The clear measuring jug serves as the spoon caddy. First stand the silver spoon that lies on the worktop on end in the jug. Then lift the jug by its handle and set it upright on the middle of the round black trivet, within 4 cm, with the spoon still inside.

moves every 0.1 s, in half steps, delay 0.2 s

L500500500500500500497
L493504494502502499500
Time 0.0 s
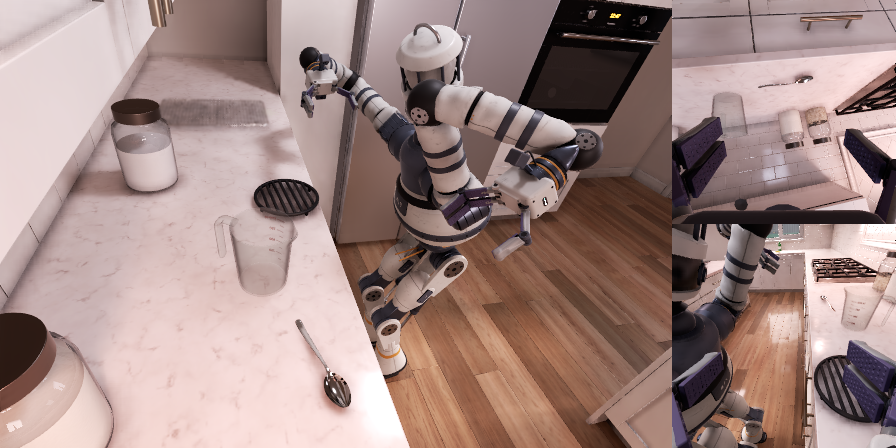C538 R506594495536534413407505464120e522603595 L563595366428559465532484407120e550560426

L482510486501508497491
L467518473501514493500
L454526460504522489486
L440532449506526488500e483520450
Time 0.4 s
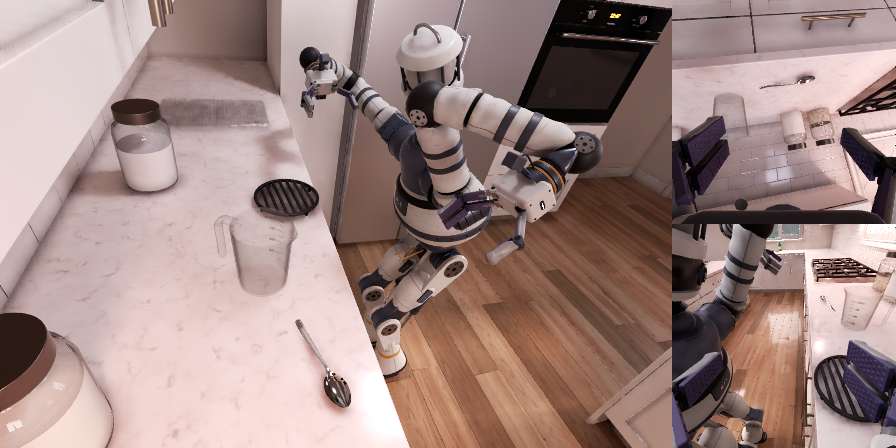C538 R506594495536534413407505464120e522603595 L560597363427561469527484405111e549561423

L431538440505532487490e481526442
L425542436504534485500e486526442
L425542436504534485490e502518448
L423542435505532487500
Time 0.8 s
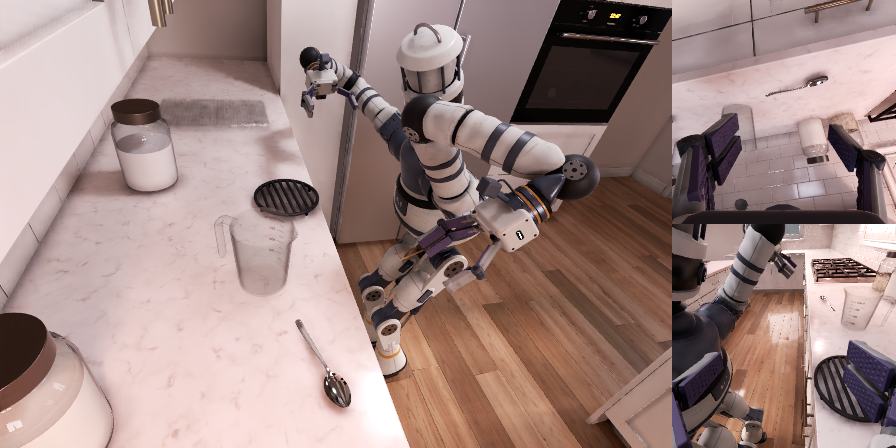C538 R506594495535534413407505464120e522603595 L547604352430570488504487401093e546566412

L423542435505532487490
L423540435505534487500
L424540434503534488493
L431540438503532488500
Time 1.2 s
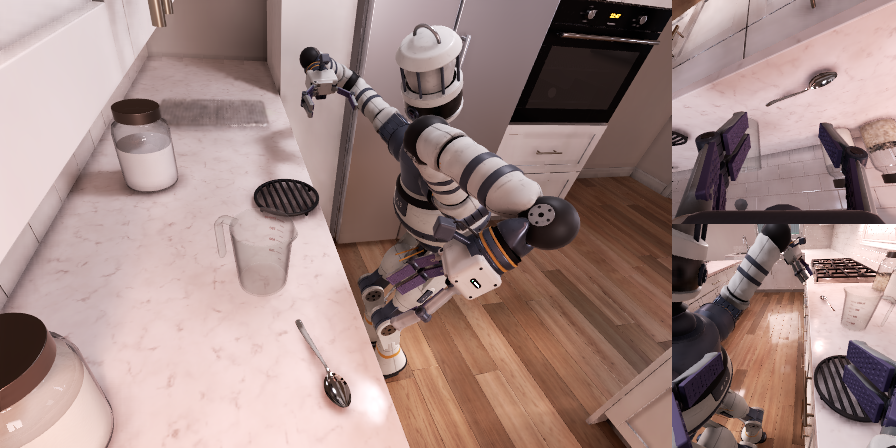C538 R506594495535534413407505464120e522603595 L531613338438578509478494403076e547572398

L435538442502528490497
L447528454501520493500
L461520465500514496500
L479510479499508498500
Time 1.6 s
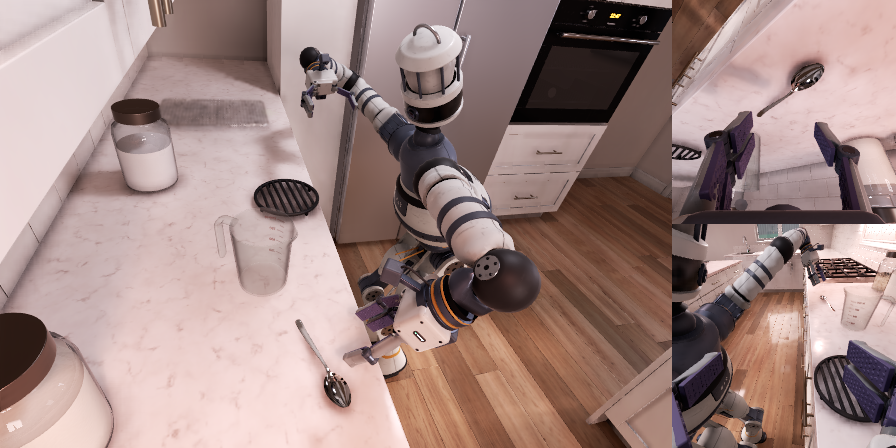C538 R506594495535534413407505464120e522603595 L518620327449583524458500409067e553584380

hold
hold
L497498499
hold
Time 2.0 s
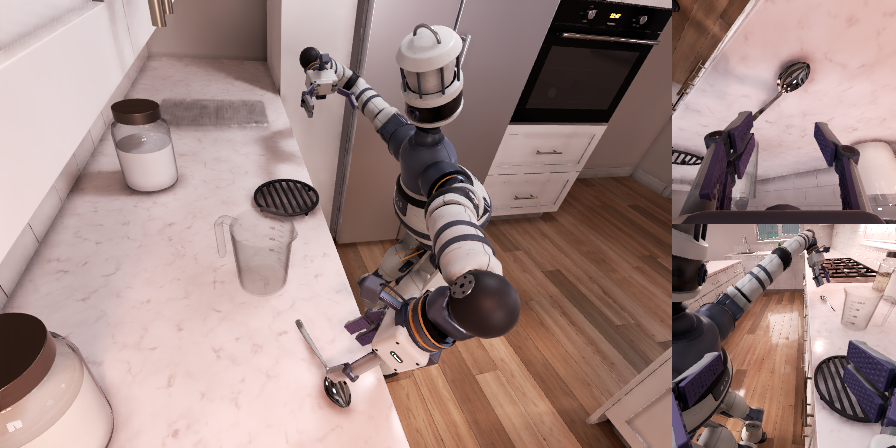C538 R506594495536534413407505464120e521603595 L515621325451583526454500411067e556589374

L499504498
L499514498
L496528495
L492546493
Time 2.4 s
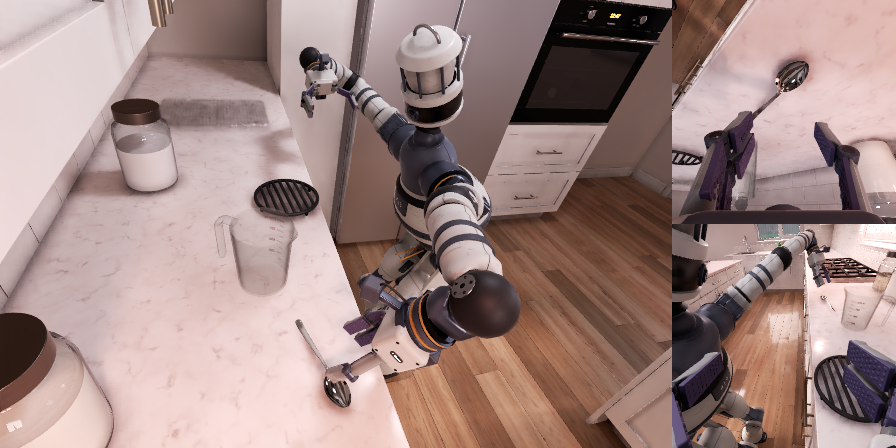C538 R506594495536534413407505464120e521603595 L515622325450583525454500411067e556589375

L491562491501502502500
L494566492
L497560495
L498546496
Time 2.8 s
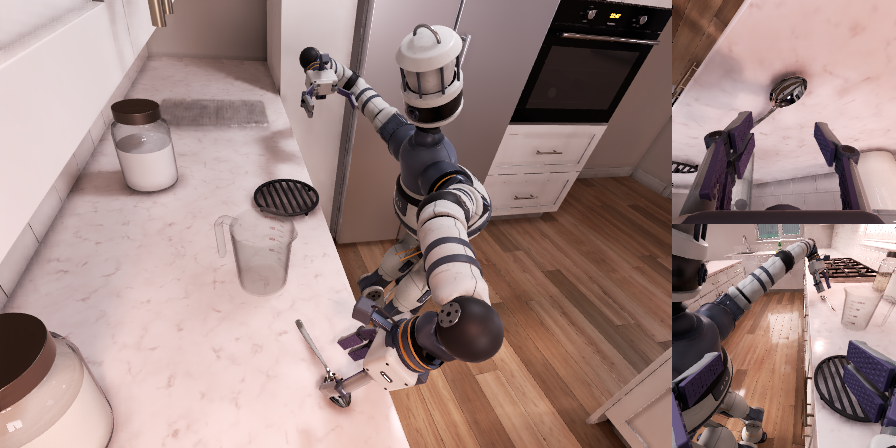C538 R506594495536534413407505464120e521603595 L513634323450582526454500411067e553593374

L500534500
L500518500
hold
hold
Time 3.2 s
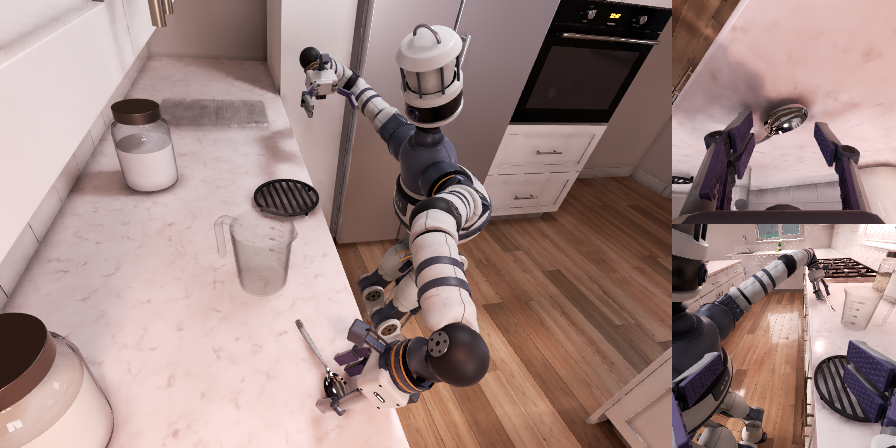C538 R506594495536534413407505464120e521603595 L513641323450582526454500411067e551595375

L500500500499500498466
hold
hold
hold
hold
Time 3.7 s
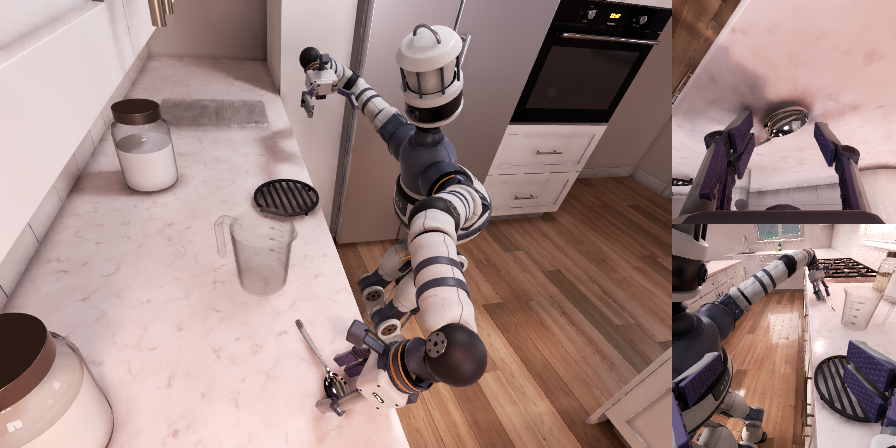C538 R506594495536534413407505464120e521603595 L513641323450583526454500411067e551595375

hold
hold
hold
hold
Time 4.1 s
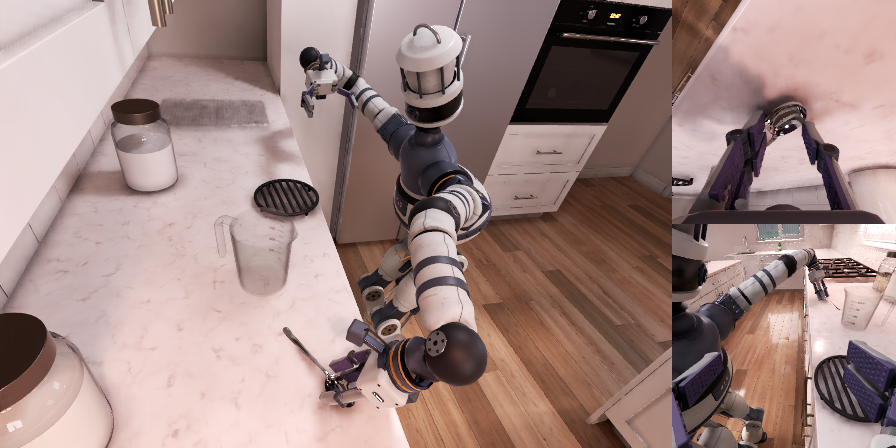C538 R506594496536534413407505464120e521603595 L513641323450583526454500411039e551595375

hold
L500486500498500501490
L498468501
L497442508496506502500
L494426516491512504500
L489418528484520508500
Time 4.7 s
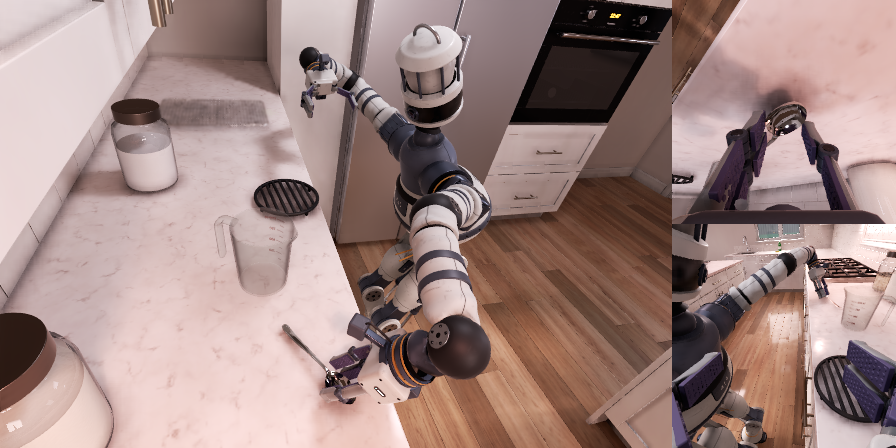C538 R506594495536534413407505464120e521603595 L513635323450583525453498412039e552593375

L485418538479524508500e485452543
L485424543477528507500e480456547
L483426543477530507500
L482428542477530508500
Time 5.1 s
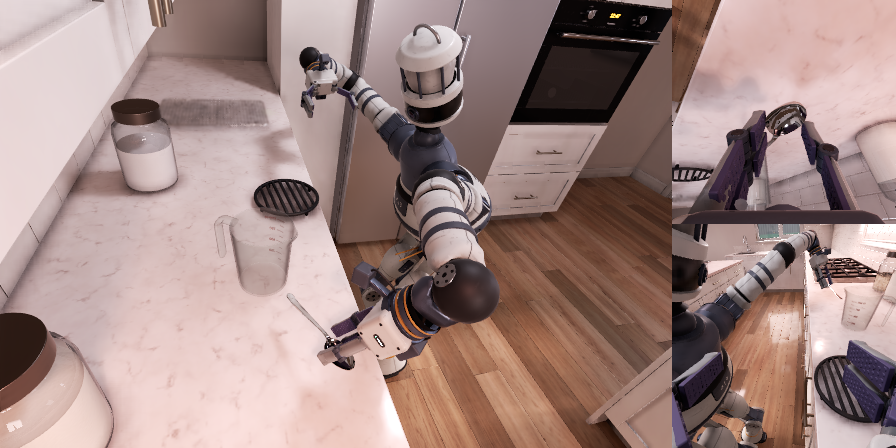C538 R506594495536534413407505464120e521603595 L510618330450584521440484422039e550583383

L482430542476530509500
L484430541476530509500
L485428543475530508500
L484428541477528507500
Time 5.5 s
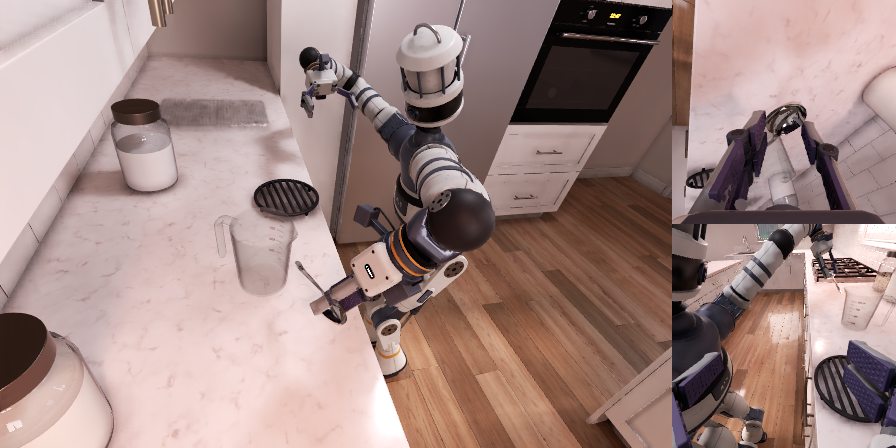C538 R506594495536534413407505464120e521603595 L507604339449584517426467441039e549575392

L482430542476528509500e501476530
L481436540476530509500
L481440540476530509500
L480444538477530508500
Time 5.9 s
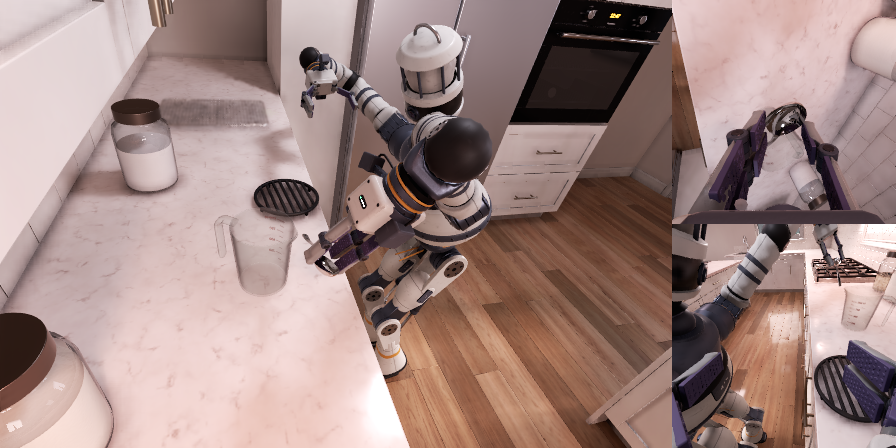C538 R506594495536534413407505464120e521603595 L503589347447584513419454464039e550569399

L480450538477528508500
L480454536476528509500
L480460536476530509500
L479466534476530509500
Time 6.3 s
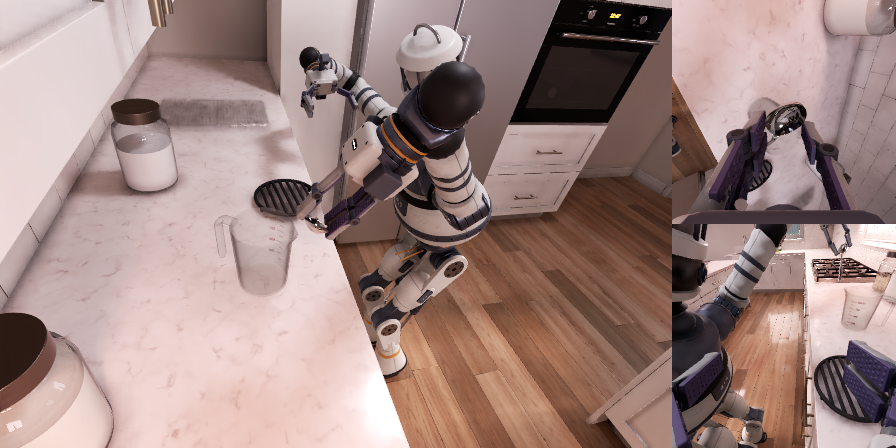C538 R506594495536534413407505464120e521603595 L499579355445583510417445490039e551566404

L476470534476530509500
L475474532476528509500
L475476532476528509500
L475480532476528509500e489498528
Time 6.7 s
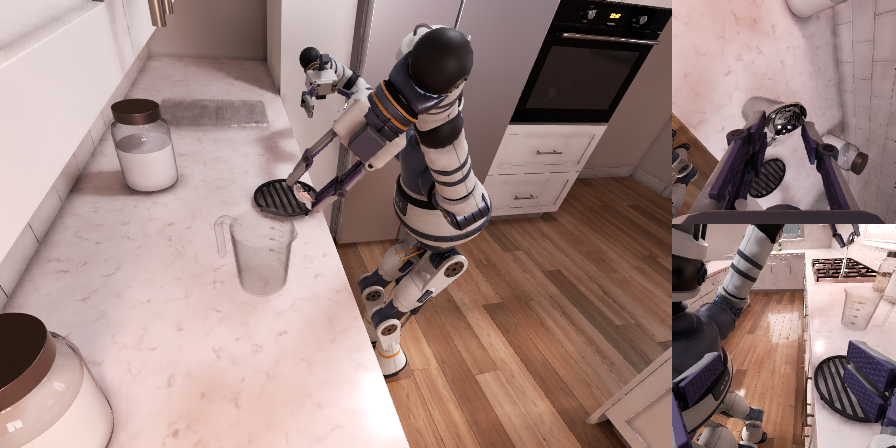C538 R506594495536534413407505464120e521603595 L495572362441581507421441517039e551564409

L474486530476530509500e488500526
L474490530476530509500e489498528
L474492530477528508500
L474494530476528509500
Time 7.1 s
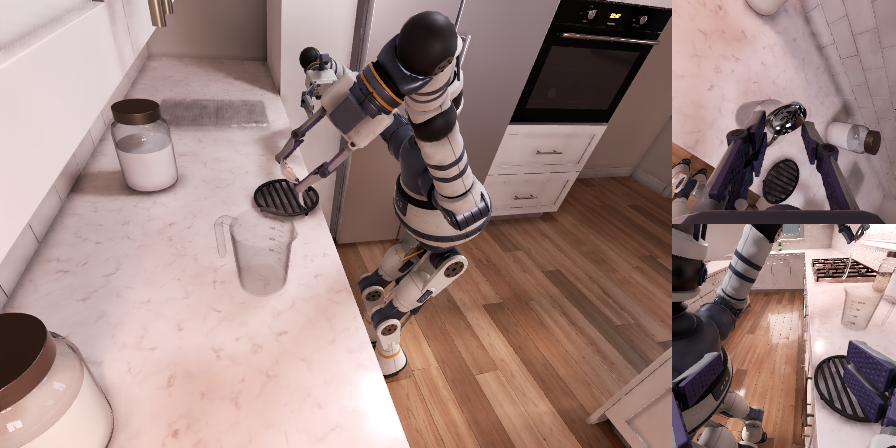C538 R506594495536534413407505464120e521603595 L489569368437578506431441543039e549563415

L473498528475528508500
L473498528475528508500
L473498528475528508500
L473498528476530509500
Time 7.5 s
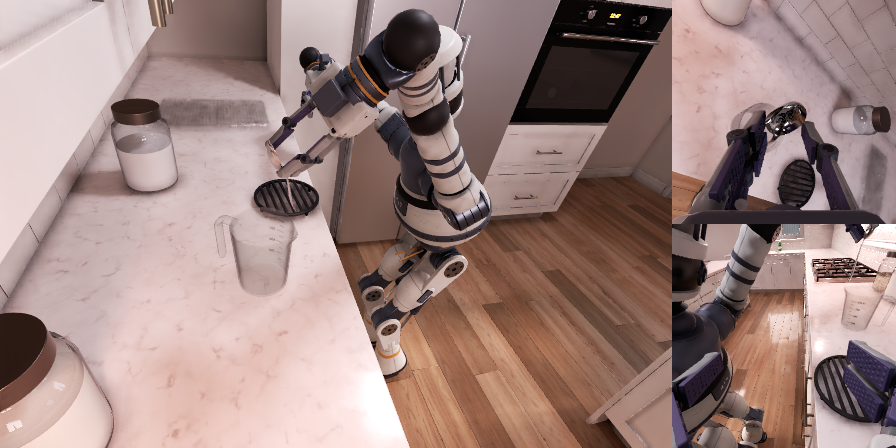C538 R506594495536534413407505464120e521603595 L484568374434575506446447566039e547563421

L473496528476530509500
L476496525479526508500
L480498523481522507500
L484498517485516505500
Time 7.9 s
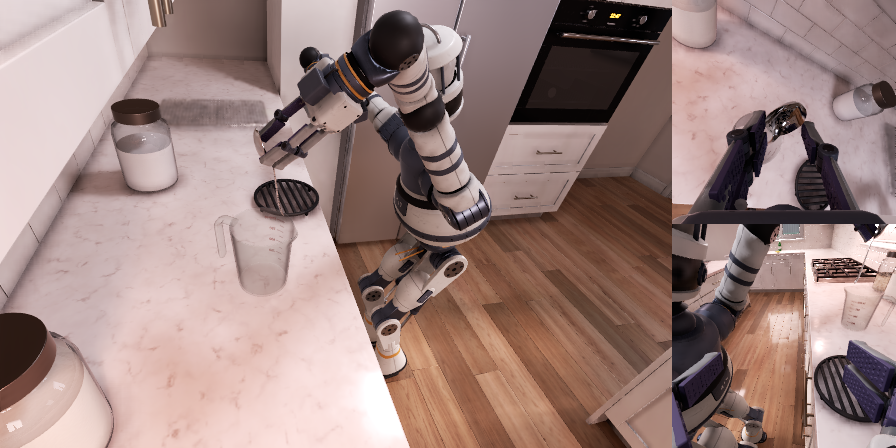C538 R506594495536534413407505464120e521603595 L478568380431572507464457583039e546563425

L488498512488512503500
hold
hold
hold
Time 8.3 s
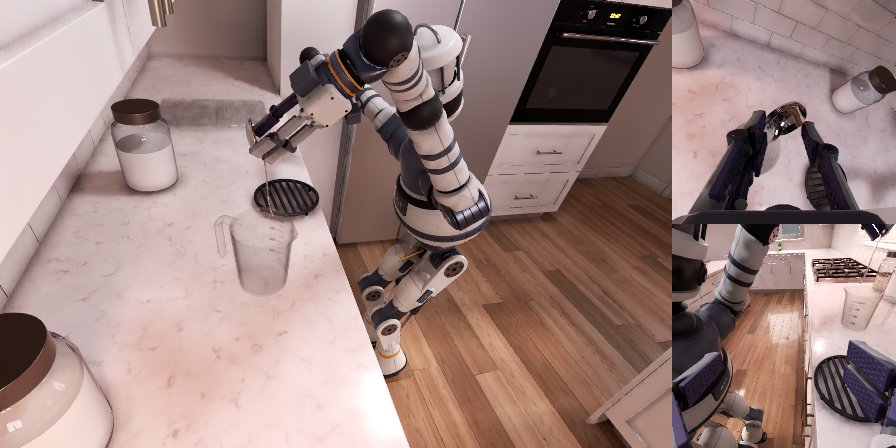C538 R506594495536534413407505464120e521603595 L476568382430571507473464589039e546563427

L498514501501500497500
L496532500502502495500e483512506
L491556500502502490500
L487574500500502487500
L485592501500500482500
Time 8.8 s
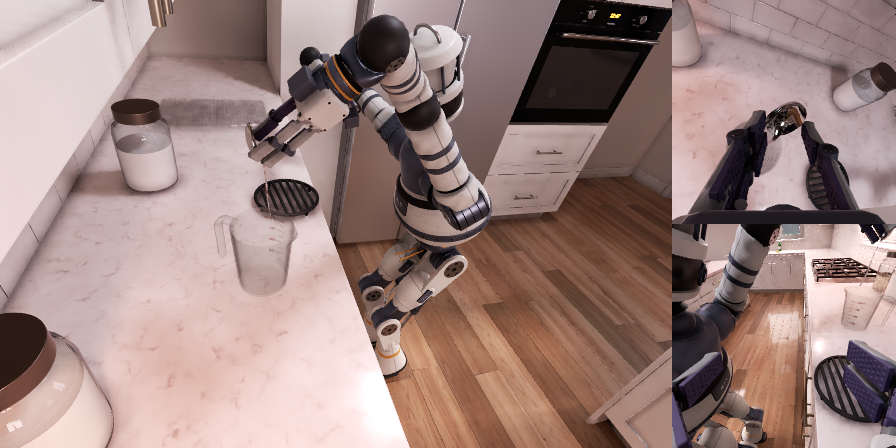C538 R506594495536534413407505464120e522603595 L475572382431572508473464589039e543565428

L485602501501500479500
L485604501503500479500e463536511
L487598500502500481500e464538508
L489582501502500486500e472532507
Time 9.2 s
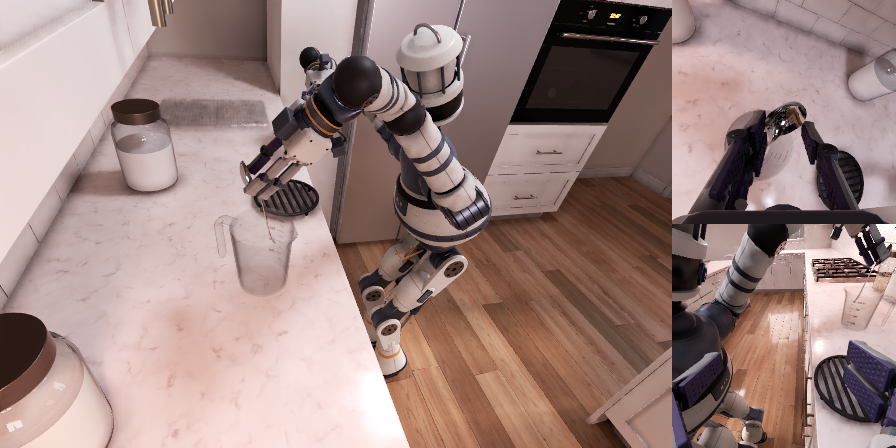C538 R506594495536534413407505464120e522603595 L472591382441580510469466589039e537571431

L491564500501500488500
L494544501501500493500
L496534500502500495500
L497518499
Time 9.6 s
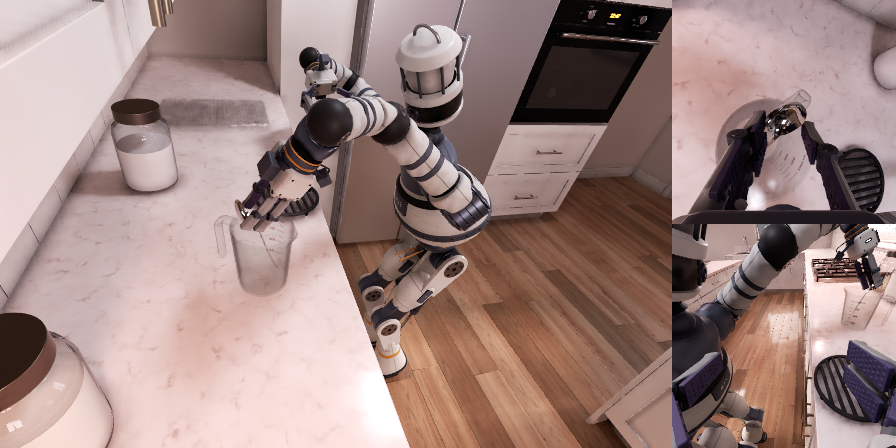C538 R506594495536534413407505464120e521603595 L470607382449585511466468589039e532576432

hold
hold
hold
L500500500500500500513
